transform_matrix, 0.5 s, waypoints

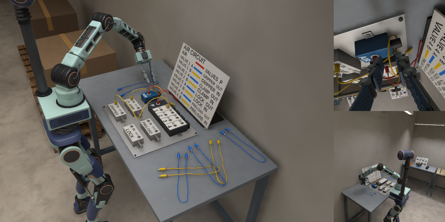R 541 95 98, -3 -74 -67, 100 -4 -1, 26. Base. Camera -188 -1448 1161, 38 70 -61, 88 -48 1
matrix: 0.018 0.999 -0.033 0.541 0.668 -0.036 -0.743 0.095 -0.744 -0.009 -0.669 0.098; gripper: 0.026
base: 0.000 0.000 0.000

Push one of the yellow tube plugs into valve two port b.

matrix: 0.018 0.999 -0.033 0.539 0.669 -0.036 -0.742 0.064 -0.743 -0.009 -0.670 0.076
